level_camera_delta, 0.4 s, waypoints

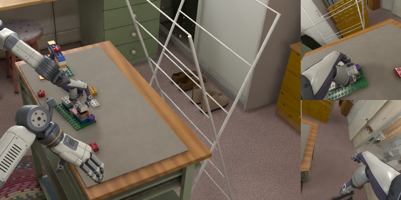R -165 919 858, 0 100 0, 100 0 -9, 96, tips 15 -12 123, 21 106 124, 4 106 125, -13 107 122, -28 104 102. L -237 1116 1402, 13 97 -19, -76 -2 -64, 25, tips 15 -27 124, 24 -67 125, 6 -67 125, -10 -42 60, -22 -41 54. Base. Camera 1214, 2 61 79, 100 -4 0

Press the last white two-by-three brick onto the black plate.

R500500500 L499509501500500500485t505459480i496524491m499519491r499499497l500499498 B500500500
